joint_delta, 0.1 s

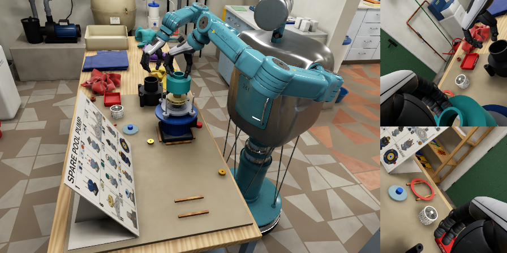R joints 46 101 -26 130 81 -62 40, 427 -389 212, 0 0 -100, 100 0 0, 29, tips 15 25 124, 24 69 126, 7 69 125. L joints 116 3 -78 92 81 -75 43, 450 -131 301, 0 0 -100, -64 77 0, 37, tips 15 -17 124, 24 -69 125, 6 -69 125. Torso joints 244. Base. Camera 954 649 735, -48 -65 -59, -83 55 7

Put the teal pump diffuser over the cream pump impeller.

R501502498500501502500500t500500500i500500500 L489504493512488507508486t501485497i499507498m500506498 B500500500
